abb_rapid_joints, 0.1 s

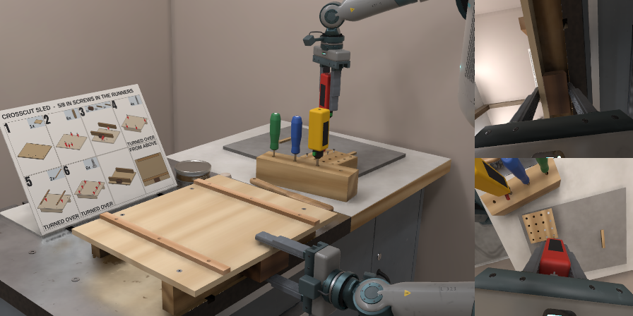R joints 54 95 -75 92 -88 70 -39, 380 -728 188, -1 -1 -100, 57 -82 0, 42. L joints -23 -7 -12 98 -70 24 146, 464 -29 43, 85 -53 0, 0 0 -100, 70. Torso joints 910. Base. Camera 310 1064 624, 18 -93 -32, -98 -19 1
T_ROB_R: MoveAbsJ [53.9,95.4,-74.7,91.6,-87.7,69.6,-38.6], vmax, fine, tool0;
T_ROB_R: g_MoveTo 41.7;
T_ROB_L: MoveAbsJ [-23.4,-7.3,-12.2,98.2,-70.0,24.4,145.9], vmax, fine, tool0;
T_ROB_L: g_MoveTo 69.6;
Set_torso [909.6];
Set_base [0.0,0.0,0.0];

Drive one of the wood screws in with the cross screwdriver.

T_ROB_R: MoveAbsJ [54.2,95.9,-73.9,92.0,-87.7,70.8,-38.5], vmax, fine, tool0;
T_ROB_R: g_MoveTo 31.6;
